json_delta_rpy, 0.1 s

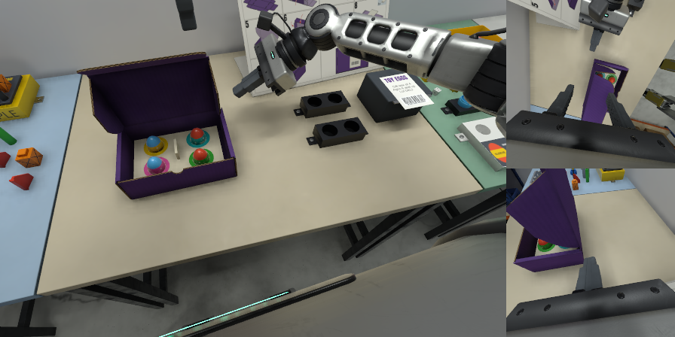R 545 -125 101, 15 77 -62, 99 -8 15, 0. L 520 -43 298, 9 0 -100, -99 4 -9, 60. Base. Head -17 57. Camera 107 -22 478, 52 -16 -84, -30 -96 0

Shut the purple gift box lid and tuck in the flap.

{"right": {"position": {"x": 5.7, "y": -1.7, "z": -10.5}, "rotation": {"roll": 2.0, "pitch": 3.0, "yaw": 1.1}}}
